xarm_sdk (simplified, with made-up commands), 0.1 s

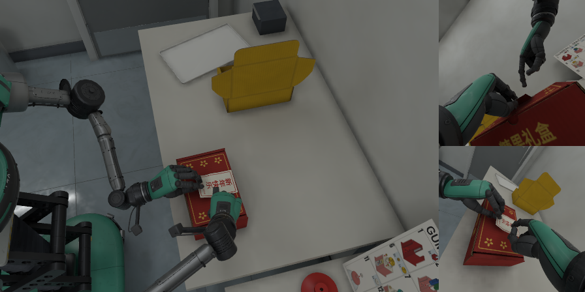R 624 -101 893, 4 16 -99, 26 95 17, 0, tips 32 78 95, 28 110 121, 5 40 64, -9 38 59, -22 37 55. L 580 -4 882, 89 7 -45, -45 -4 -89, 0, tips 15 -40 124, 21 -51 126, 4 -52 125, -13 -49 121, -27 -49 109. Base. Camera 556 -491 1842, 9 53 -84, 98 -18 0
right.set_servo_cartesian([624.0, -100.8, 892.9, 170.2, -0.2, 164.5])
right.set_gripper_position(0)
right.move_thumb(32.5, 77.8, 94.7)
right.move_index(28.4, 110.0, 121.4)
right.move_middle(5.4, 40.5, 63.7)
right.move_ring(-9.5, 38.0, 59.0)
right.move_little(-22.0, 37.4, 54.6)
left.set_servo_cartesian([579.9, -3.6, 881.6, -116.8, -0.1, -85.2])
left.set_gripper_position(0)
left.move_thumb(15.2, -40.5, 123.8)
left.move_index(20.8, -50.9, 125.6)
left.move_middle(3.7, -51.9, 124.5)
left.move_ring(-12.7, -48.9, 120.6)
left.move_little(-27.4, -49.1, 109.2)
base.move(0.0, 0.0, 0.0)

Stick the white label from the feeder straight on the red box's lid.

right.set_servo_cartesian([620.4, -94.7, 890.4, 170.2, -0.1, 164.4])
right.move_thumb(32.5, 77.7, 94.7)
right.move_index(28.4, 109.8, 121.4)
right.move_middle(5.4, 40.5, 63.6)
right.move_ring(-9.5, 38.0, 58.9)
right.move_little(-21.4, 37.0, 54.5)
left.set_servo_cartesian([572.9, -4.4, 880.1, -116.8, -0.2, -85.1])
left.set_gripper_position(1)
left.move_thumb(17.6, -53.9, 118.7)
left.move_index(20.1, -39.8, 121.0)
left.move_middle(4.3, -47.6, 122.4)
left.move_ring(-11.7, -46.9, 119.6)
left.move_little(-27.2, -49.7, 109.1)
base.move(0.0, 0.1, 0.0)
